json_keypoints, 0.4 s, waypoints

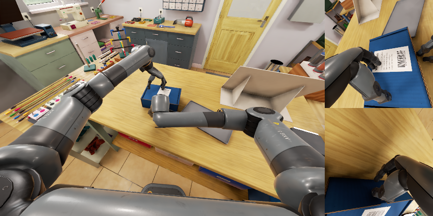R 550 48 50, 85 -16 -50, -33 57 -75, 5, tips 17 31 124, 25 62 125, 6 44 75, -13 41 66. L 680 85 110, -12 14 -98, -27 95 17, 73, tips 17 -2 124, 28 -91 125, 6 -91 124, -17 -92 121. Base. Head 4 50. Camera 126 5 565, 64 4 -77, 7 -100 0
{"right": {"points": [447.4, 67.7, 109.7, 553.9, 40.7, 59.7, 545.6, 55.2, 40.6], "thumb": [16.6, 30.9, 123.8], "index": [24.8, 61.8, 124.8], "middle": [5.6, 43.7, 74.8], "ring": [-13.1, 40.5, 66.5]}, "left": {"points": [694.4, 67.6, 227.5, 667.3, 128.9, 117.7, 691.9, 40.9, 101.6], "thumb": [17.0, -1.8, 123.6], "index": [27.6, -90.9, 124.9], "middle": [5.6, -91.4, 123.9], "ring": [-16.6, -91.6, 121.1]}, "base": [0.0, 0.0, 0.000], "head": [0.069, 0.874]}

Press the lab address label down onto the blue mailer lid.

{"right": {"points": [448.0, 68.0, 109.1, 554.5, 40.7, 59.4, 545.9, 55.6, 39.7], "thumb": [16.6, 30.5, 123.9], "index": [25.1, 61.6, 124.8], "middle": [5.6, 43.7, 74.3], "ring": [-13.4, 40.7, 65.9]}, "left": {"points": [651.5, 77.0, 218.9, 624.0, 138.8, 109.5, 648.8, 50.8, 93.0], "thumb": [17.1, -2.4, 123.6], "index": [27.5, -90.7, 124.8], "middle": [5.6, -91.9, 124.4], "ring": [-16.7, -91.4, 121.1]}}
